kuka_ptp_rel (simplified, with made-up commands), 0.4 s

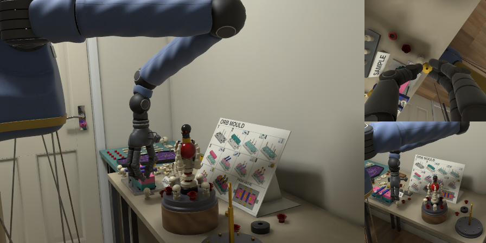R joints 91 25 -122 135 -66 -21 -13, 430 -92 101, -2 0 -100, -88 -47 2, 13, tips 0 -17 176, 15 17 178, -15 19 177. Torso joints 837. Base. Camera 53 -1442 505, 37 92 -15, 92 -38 -5

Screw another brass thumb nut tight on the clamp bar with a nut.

PTP_REL {A1 1.50, A2 -5.59, A3 0.67, A4 -0.58, A5 -0.39, A6 1.91, A7 -39.87}
GRIP(0.0)
SET_torso({t1 5.9})
